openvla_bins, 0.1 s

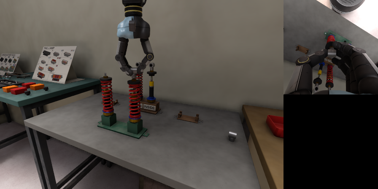R -26 -96 548, 1 95 30, -100 -1 5, 19, tips 0 -18 174, 30 13 176, 0 24 179, -30 15 176. Camera 343, 0 -95 -30

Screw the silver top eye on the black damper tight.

128 128 128 128 162 140 8 128 128 128 128 128 128 128 127 128 128 128 128
